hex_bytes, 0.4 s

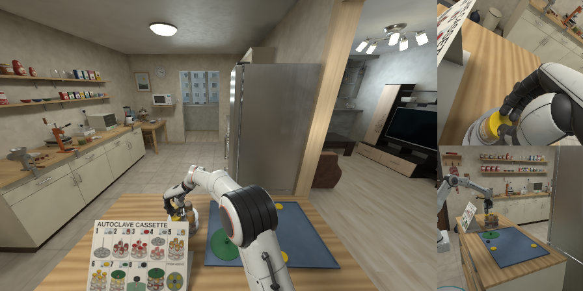R -235 643 611, 0 100 -1, -94 1 34, 14, tips 22 49 176, 34 84 178, 9 84 177, -14 57 87, -31 57 78. Base. Camera 818, 0 37 93, 100 0 0

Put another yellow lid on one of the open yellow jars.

78D4116A97F27FA7B6A2D80171E8038008D37FF8008D07FC7FF7FA81D80A7F0855800800800
